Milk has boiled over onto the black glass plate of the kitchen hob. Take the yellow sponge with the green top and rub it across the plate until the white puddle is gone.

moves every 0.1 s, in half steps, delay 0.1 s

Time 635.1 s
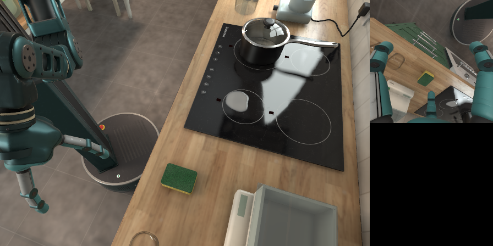C559 R434609288502600496520503598148t500416653i573542653m427542653e420594356

hold
R511506503501504496500t500506500i495497500m505497500
R529518506501510487500t500512500i490494500m510494500
R546532510500516479500t500511500i490494500m510494500
R558540513503520472500t500508500i491495500m509495500
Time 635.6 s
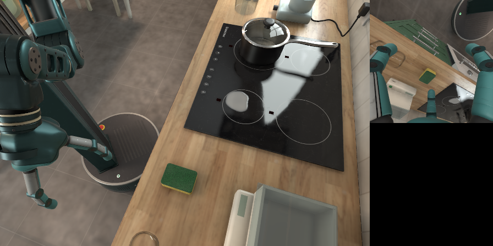C559 R439613289510599496527501596130t500427653i563537653m437537653e421595358

R565542515502522470500t500506500i491495500m509495500
R565542517502522470500t500505500i491495500m509495500
R565542515501522468500t500506500i491495500m509495500
R565544515501522468500t500507500i497498500m503498500
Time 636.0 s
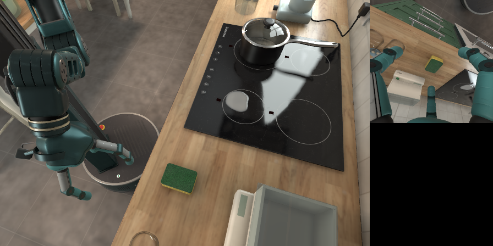C559 R454622292531595494541492591108t500434653i553530653m447530653e422599364

R565544515501522468500t500508500i497498500m503498500
R566544514501522468500t500499500i495497500m505497500
R565544515502524470500t500509500i480489498m520489498
R565544517502524470500t500502500i500500499m500500499
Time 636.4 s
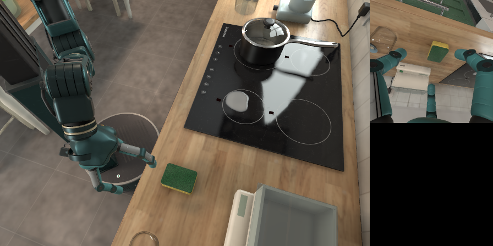C559 R468631295550586489552480583091t500440653i544525653m456525653e422604371

R565544515501522468500t500509499i496498499m504498499
R565544515501522468500t500499499i510505500m491505500
R556538513501520475500m494504500
R543526511501516481500
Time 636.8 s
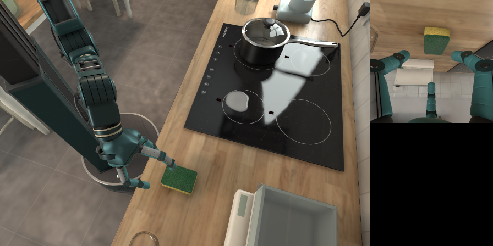C559 R480639297563575481559469575090t500445652i546526652m455526652e422606376

R525516507501508487500
hold
hold
hold
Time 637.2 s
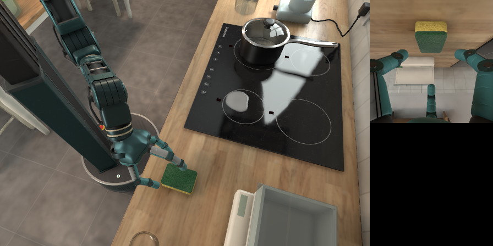C559 R485642299568570478560464572097t500443652i549529652m451528652e423607379

hold
R513518496
R526536490
R536550488
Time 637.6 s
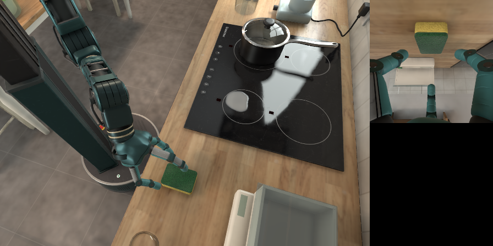C559 R488645298568570478560464572097t500443652i549529652m451528652e424607378

R536552488
R533546491
R523534493
R512518497
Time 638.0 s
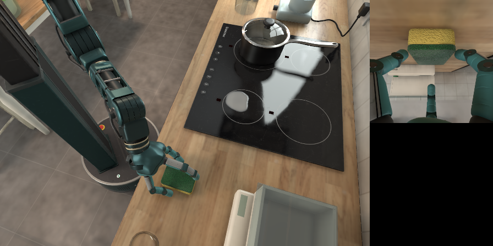C559 R494655295568570479560464572097t500443652i549529652m451528652e428604374

hold
hold
hold
R500500500t500504500i497498500m503498500
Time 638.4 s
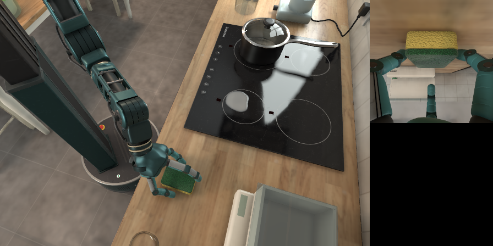C559 R495655295568570478560464572097t500443652i549529652m451528652e428603374

Rt500509500i492495500m508496500
Rt500513500i489494500m511494500
Rt500512500i489494500m511494500
Rt500511500i490494500m510494500
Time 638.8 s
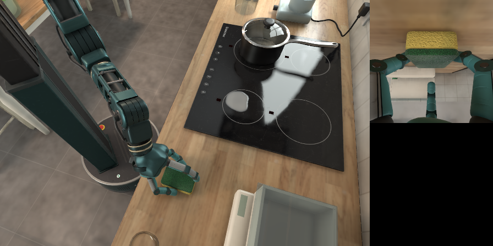C559 R495656295568570478560464572074t500456652i540523652m461523652e428603374

Rt500503500i495497500m504498500
Rt500508498i489494498m509495498
Rt500513497i484491496m514492496
R501496502i485491496
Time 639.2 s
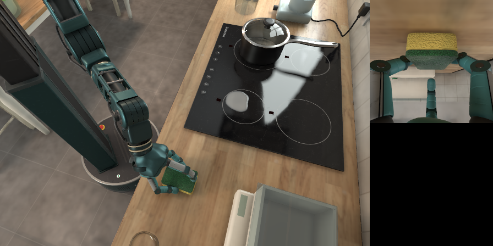C559 R495656295568570478560464572055t500463651i532519652m472516650e428603374

R509480510t500511498i486492497m509495498
R518464520500498500500i490494498m504498500
R530452531500496500500t500506499i494497499m500500501
R539454541500492500500t500504500i496498499m497502502
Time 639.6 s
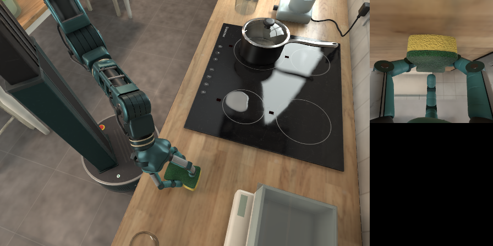C559 R498649299568570479559464572041t500468651i527516651m479512649e429604376

R556470559500490500500t500503500i498499500m496502502
R571488573500488500500t500503500i498499500m496502502
R579498579500486500500t500503500i498499500m497502501
R579500581500484500500t500503500m497502501
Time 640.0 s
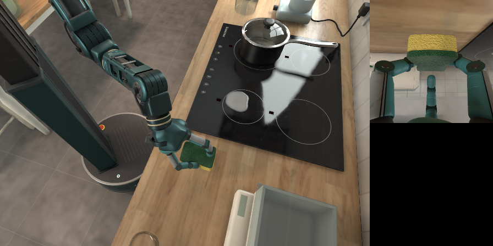C559 R512645313569571485553465577048t500466652i530517653m475514651e434604381

R579500581500484500500t500503500
R579500581500486500500i497498499
R579498581502486499500t500503499m499501500
R577498582502486499500
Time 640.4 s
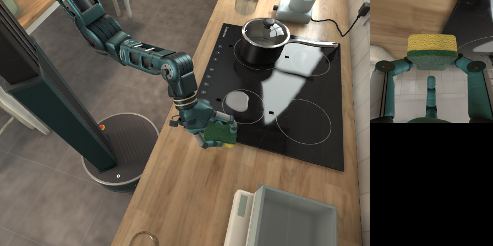C559 R529645330570571492545465582052t500465653i531518653m473516652e441603386

R577500580500486500500
R574502577499486498500i496498499
R562506565499488498500
R548512551500492500500
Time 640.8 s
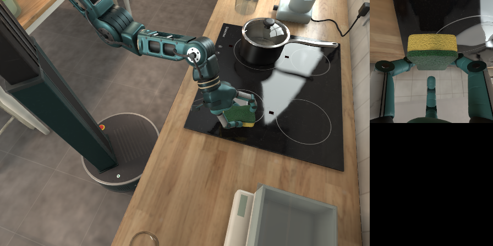C559 R543645345571570498537464586053t500465653i532518653m473516652e448600389

R533516536500494500500
R526516526500494500500
R512510513
R504502505
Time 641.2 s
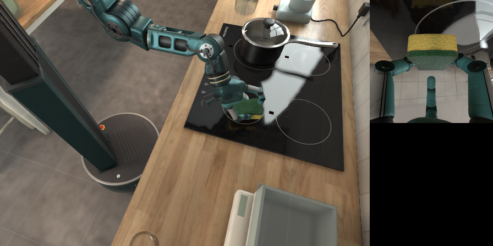C559 R550649352571570501533465587053t500465653i532518653m473516652e453596391

Rm499500500
hold
R500504500
R499518504
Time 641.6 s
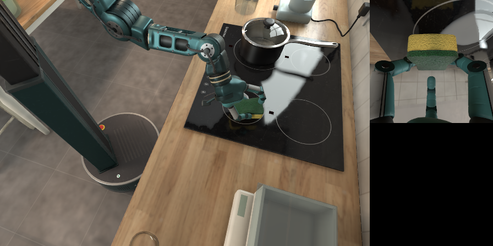C559 R550649352571570501533465587053t500465653i532518653m472516652e454596391

R501532510
R500536521
R499528534
R497516549
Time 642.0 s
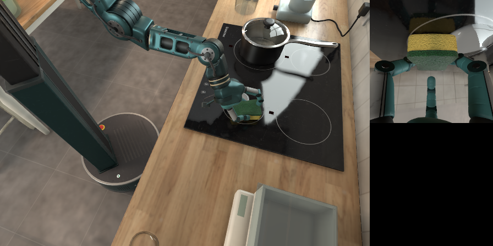C559 R550655356571570501533465588053t500465653i532518653m472516652e454597393

R496508559
R496504566
R498504565
R499504561
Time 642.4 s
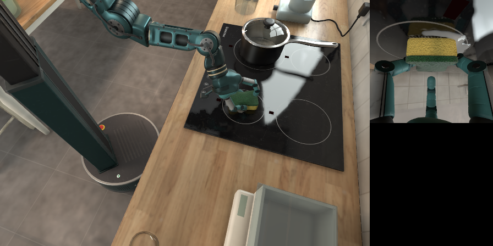C559 R550656369571570501533465588053t500465653i532518653m472516652e451600399

R496504553
R485502544
R474502534502500499500
R465504516
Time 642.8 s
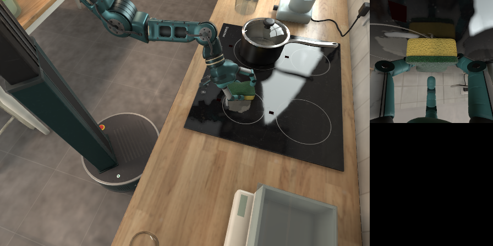C559 R547656378571570501533465587053t500465653i532518653m472516652e447603404

R462504498
R468504476
R480504458
R490502444
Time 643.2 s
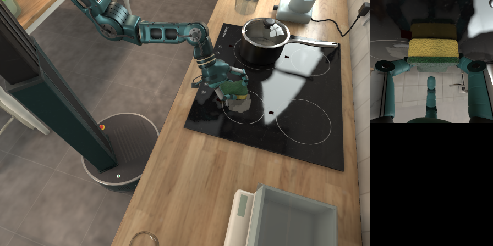C559 R541656375571570502533464587053t500465653i532518653m472516652e442606403

R497502438
R500502434
R502502435
R501502446
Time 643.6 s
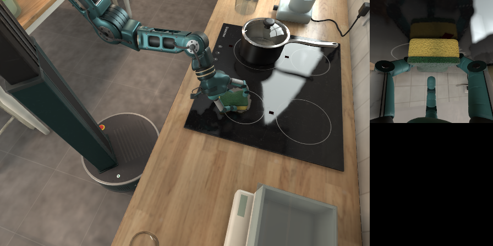C559 R541656362571570502533464587052t500466653i532518653m472516652e443605397

R501502458
R502502477
R500502492
hold
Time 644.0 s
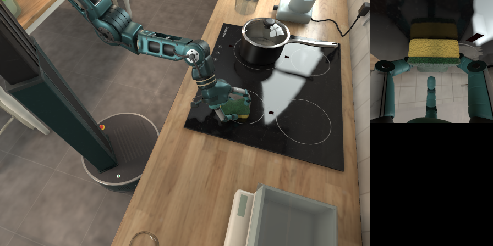C559 R541656356571570502533464587052t500466653i532518653m472516652e445603394

hold
R493484490
R486464479500502500500
R479448471500506500500
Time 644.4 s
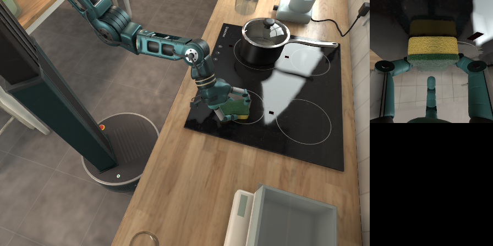C559 R540653354571570501534464587053t500465653i532519653m472516652e443604394

R471448463500506500500
R457464444500508500500
R444484429500512500500
R437496418500514500500
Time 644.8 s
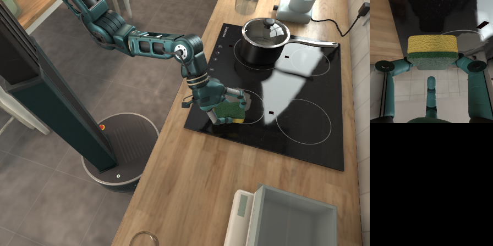C559 R531645343571570497539464585053t500465653i532519653m472516652e439605391

R434500415500514500500
R436498412500514500500
R434500413500514500500
R434500413498514501500
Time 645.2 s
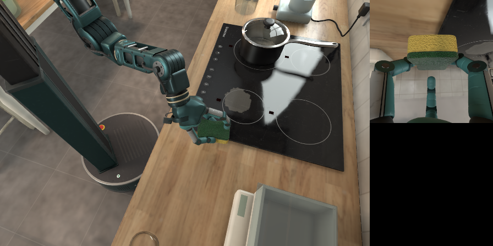C559 R517645324570570490548464580053t500465653i532519653m472516652e434606386

R434500415498516501500
R437498416500516500500
R438502420500514500500
R449510431500512500500
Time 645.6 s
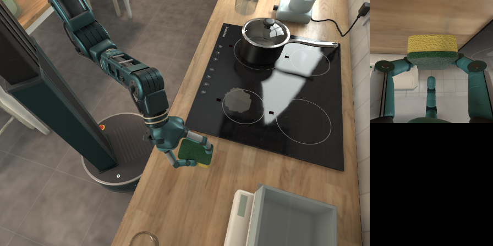C559 R505645309569570483555464575053t500465653i532519653m472516652e431606381

R460522447498508501500
R471534463498506501500
R478542473
R484540482500504500500
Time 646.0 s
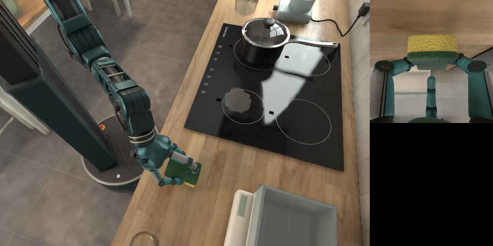C559 R496652297568570479559464572053t500465653i532519653m472516652e428604376

R487532485
R493520491
hold
hold
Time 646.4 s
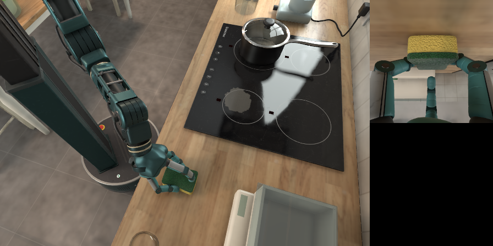C559 R494656295568570478560464572053t500465653i532519653m472516652e428604374

hold
R500498500t500501500i498499500m498501501
R500496500t500492500i505503500m491505501
R500494500t500483500i513507500m483510501
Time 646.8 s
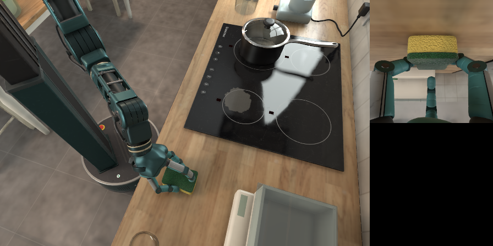C559 R494656295568570478560464572059t500462653i535520653m469518653e428604374

R500494500t500483499i513508499m483510500
R501494502t500487499i511506499
R498492501t500495499i505503499
R493482504t500499500
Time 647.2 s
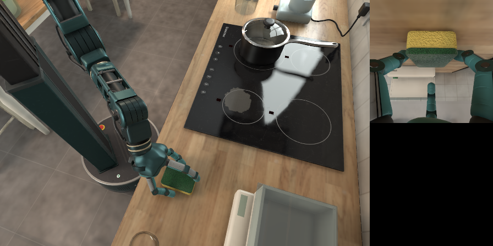C559 R494655295568570478560464572094t500444652i548527652m453527653e428604375

R485468504
R479456506
R473446508
R468440511
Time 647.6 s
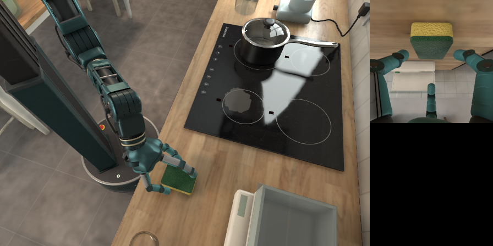C559 R490646297568570478560464571094t500445652i548528652m452527653e425606377

R464438512
R462440513500500500500
R464446512
R474458510
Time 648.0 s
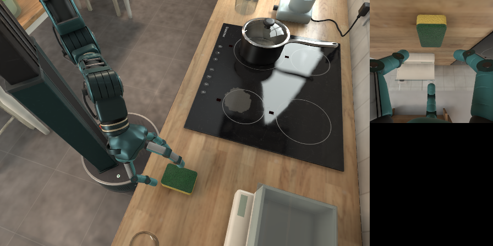C559 R482633299568570478560465571094t500445652i548528652m452527653e422607379

R483472505
R490486503
hold
hold
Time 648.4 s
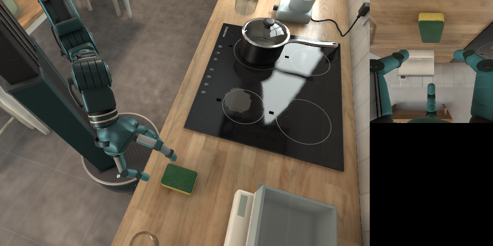C559 R480629300568570478560464571094t500445652i548528652m452527653e421608379

hold
hold
hold
hold
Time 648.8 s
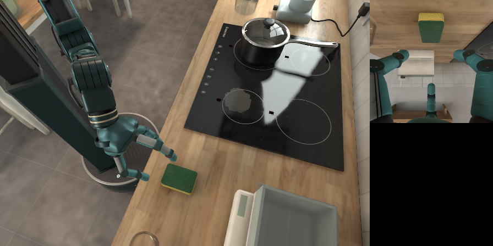C559 R480630300568570478560464571094t500445652i548528652m452527653e421608379

hold
hold
hold
hold
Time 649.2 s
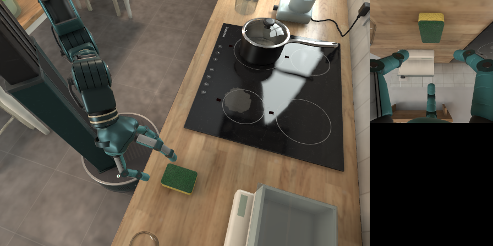C559 R480630300568570478560464571094t500445652i548528652m452527653e421608378

R500500500
hold
hold
hold
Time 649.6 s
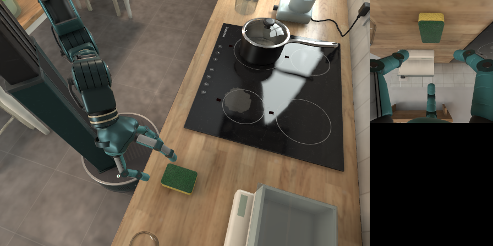C559 R480630300568570478560464571094t500445652i548528652m452527653e421608378

hold
hold
hold
hold
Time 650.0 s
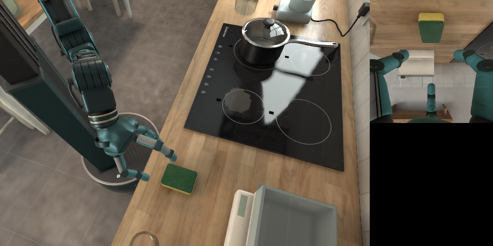C559 R480630300568570478560464571094t500445652i548528652m452527653e421608378

done
